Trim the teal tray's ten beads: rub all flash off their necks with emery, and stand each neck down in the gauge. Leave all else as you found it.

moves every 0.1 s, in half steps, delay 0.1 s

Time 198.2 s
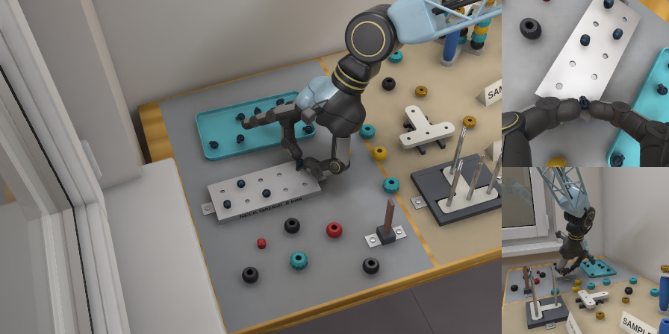C551 R509723433454587481434481572008t500483658i530613666m500514660r470613666e635605412

Ri500495503r500492505
Rr500492505
Ri500494504r500492504
Ri500494504r500494503
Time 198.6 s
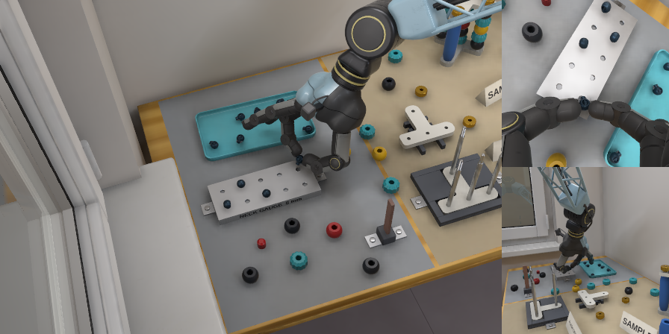C551 R509722433454587481434481572008t500483658i530608669m500514660r470604672e635605412

hold
R503496497499496501500t500504498i500498501m500493497r500501500
R509486489494486505500t500507496m500489494
R519478480488476511500t500510495i500499500m500485492r500499501
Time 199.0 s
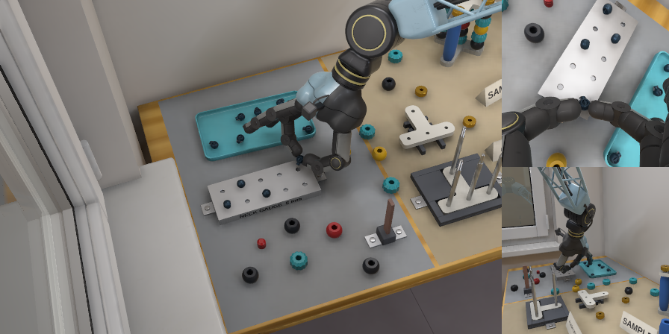C551 R509721432454586477431481570008t500483658i530604672m500514660r470602673e637607412

R534476469481462515500i500497501r500496502e549564512
R539478459475450517500i500496502e540580518
R542478451467442517500i500494503r500496502e513580523
R548478446461434514500i500494503r500496502e473552524
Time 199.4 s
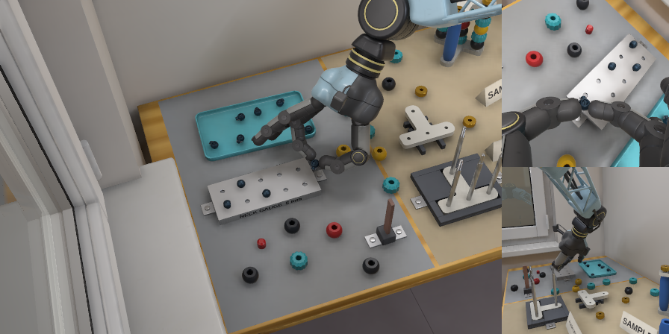C551 R516716425456577453416482550008t500483658i530601674m500514660r470599675e645618414

R550476442457430512500e429518523
R548476440456428508500e396496522
R548474440455428503500e379498521
R546474440456430496500e384520521
